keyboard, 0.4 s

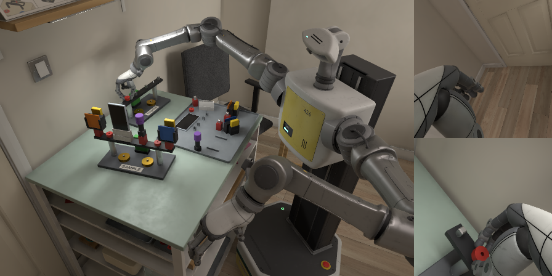R -393 734 1289, 0 100 0, -100 0 8, 18, tips 16 34 133, 26 68 135, 6 68 134, -11 43 67. L 27 638 415, 0 100 0, 93 0 38, 104, tips 9 10 133, 25 -112 135, 6 -113 135, -11 -113 131. Base. Camera 872, 0 61 79, 100 0 0

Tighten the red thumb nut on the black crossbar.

R> a1 e42 x15 thumb -2 -8 5 index 1 3 2 middle 1 3 3 ring 0 1 -4
